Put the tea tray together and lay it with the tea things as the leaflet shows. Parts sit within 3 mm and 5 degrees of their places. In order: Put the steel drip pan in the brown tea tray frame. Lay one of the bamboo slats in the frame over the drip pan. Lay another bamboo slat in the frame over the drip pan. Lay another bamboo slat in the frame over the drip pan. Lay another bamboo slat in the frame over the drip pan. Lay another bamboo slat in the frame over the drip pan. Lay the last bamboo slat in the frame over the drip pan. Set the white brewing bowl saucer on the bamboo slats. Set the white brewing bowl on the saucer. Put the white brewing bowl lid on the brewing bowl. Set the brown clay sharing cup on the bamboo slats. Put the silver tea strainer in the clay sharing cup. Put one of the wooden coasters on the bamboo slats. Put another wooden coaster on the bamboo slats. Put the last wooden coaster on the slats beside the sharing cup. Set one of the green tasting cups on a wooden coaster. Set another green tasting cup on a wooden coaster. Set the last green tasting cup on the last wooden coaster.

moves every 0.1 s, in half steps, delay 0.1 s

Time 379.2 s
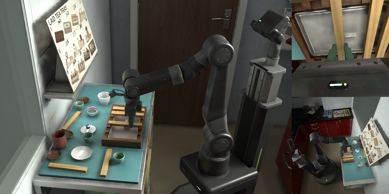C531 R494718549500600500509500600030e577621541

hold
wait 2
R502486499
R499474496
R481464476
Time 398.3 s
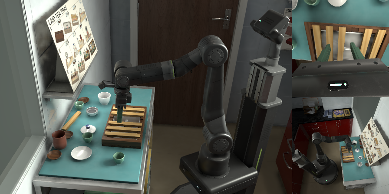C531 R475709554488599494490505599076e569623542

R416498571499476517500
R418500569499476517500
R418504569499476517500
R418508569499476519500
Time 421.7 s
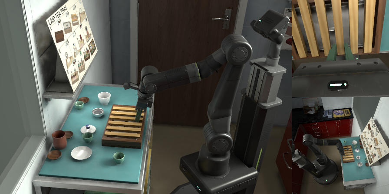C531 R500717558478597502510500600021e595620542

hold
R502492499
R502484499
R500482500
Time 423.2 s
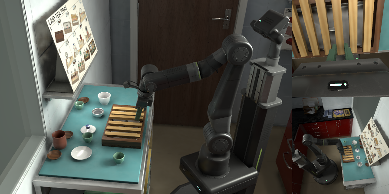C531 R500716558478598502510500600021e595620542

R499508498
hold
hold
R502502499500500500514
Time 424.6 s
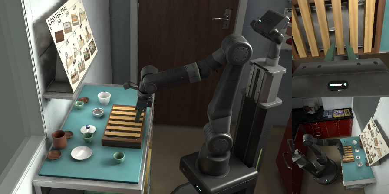C531 R500715558478597503510500600030e596620542

R482464449503492497540
R466474431506488492540
R451488422505482488540
R441496421506478486540
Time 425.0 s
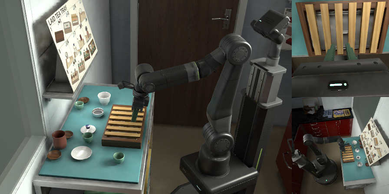C531 R493709544483598504500496600044e590620542

R436500427506476486540
R431500430504474484538
R426500436504474484500
R423500441504474484500
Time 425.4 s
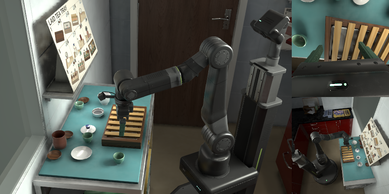C531 R478709529493600507481492598104e569623535

R424502442504474484500
R422504445504474484500
R421508447502474485500
R419512450501474483500
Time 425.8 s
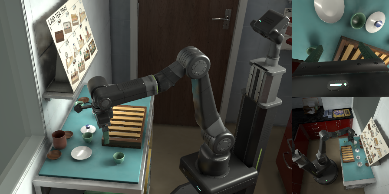C531 R460710517504599509461493592104e547631526

R422518453501474483500
R430530459500474484500
R444536470500476485500
R466532483500484492500
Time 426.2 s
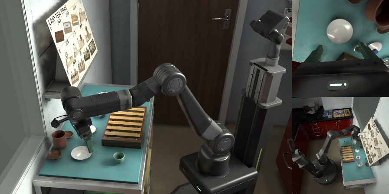C531 R445716509515598512444499583104e526646518

R488524493499492496500
R500512500
hold
hold
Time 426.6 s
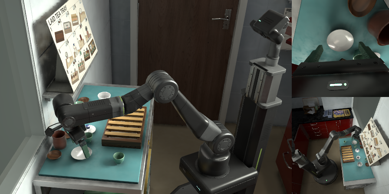C531 R443719508517598512441500581104e523649517

hold
hold
hold
R502498501
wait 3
R504508499
R504520501
R502524501
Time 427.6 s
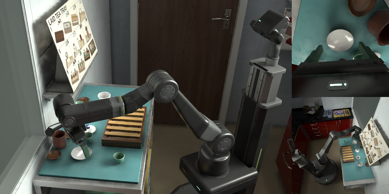C531 R443721508517598512441500581104e524648517

R502522501
R502516499
R500510500
hold
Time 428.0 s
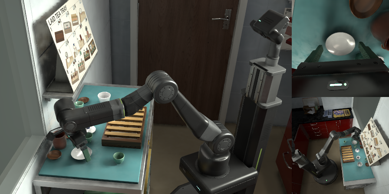C531 R443725508517598512441500581104e523649516

hold
R502498499500500500460
R502498499500500500460
R502500499500500500460
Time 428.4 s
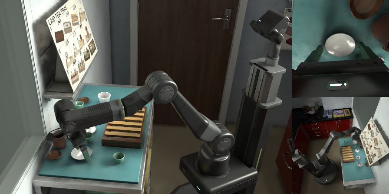C531 R443726508517598512441500581098e523649516

R502500501500500500460
R502498501500500500490
R502498501500500500490
R502498499500500500490
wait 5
R502486501
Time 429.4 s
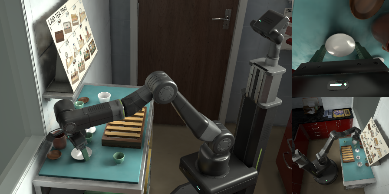C531 R443726508517598512441500581084e523649516

R505472503
R521454507500494500500
R539444514500486500500
R562444528500480500500
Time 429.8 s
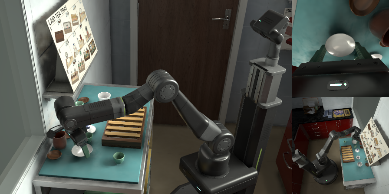C531 R446719509516598513438500579084e528644518

R578456541500476500500
R584468549500474500500
R582478556502472499500
R577486559502470499500
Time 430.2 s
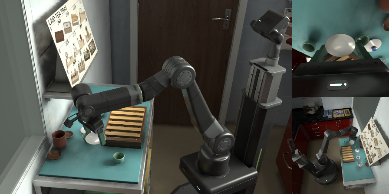C531 R462711518513598515425500566084e546632525

R572490563500468500500
R557494563500466500500
R540496561500466500500
R521502554502468499500
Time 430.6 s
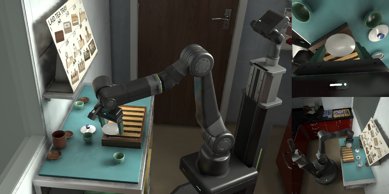C531 R476709531509598518411500546084e559626532

R511504547502472499500
R503508532500478500500
R499510519500486500500
hold
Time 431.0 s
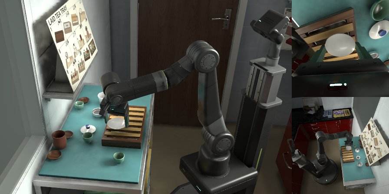C531 R478711540506598520404500528084e562625534

R501502502
hold
hold
R502506499
R502512499
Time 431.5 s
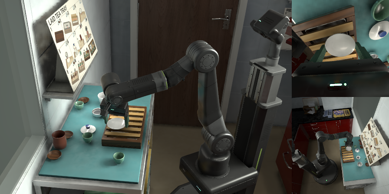C531 R477712541506598520404500527084e561625534

R502514499
R502510499
R502506499498500501500
hold
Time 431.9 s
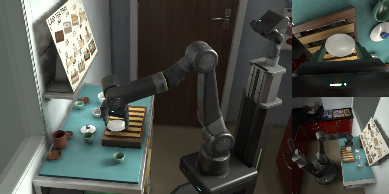C531 R478714540506598520404500527084e561625534

R502500499
hold
hold
R500500500500500500516
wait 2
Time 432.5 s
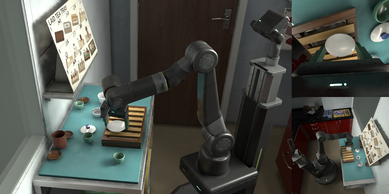C531 R477715540505598520404500527084e561625534

hold
R502500501
hold
hold
R502498499
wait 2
R502486499
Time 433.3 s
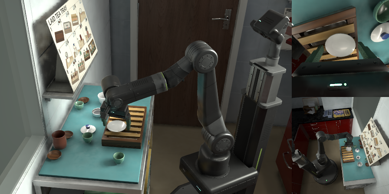C531 R477715540505598519404500527100e561625534

R499474504500502500500
R493468527497510505500
R484472554494520510500
R477478575491528513500
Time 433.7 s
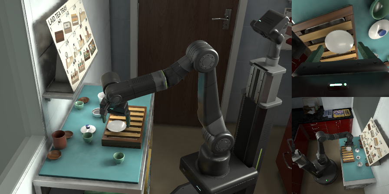C531 R476710544504598518405498532100e562625536

R474486584489530513484
R473492589489530513500
R471496589489532513500
R472496591489532513500
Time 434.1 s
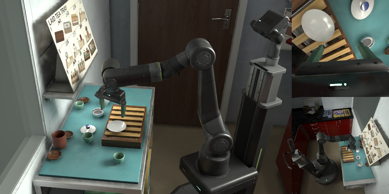C531 R470707563498600510415493552100e559625543

R472498591487532512500
R473498589487532512500
R473498589487532512500
R473498589486530510500
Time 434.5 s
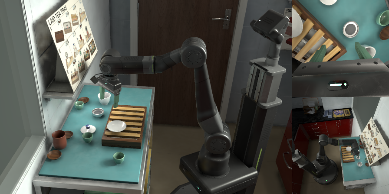C531 R464707582490600501431492572084e553628550

R472500587486530508500
R473504582488530508500
R477506573490526507500
R485508550491518505500
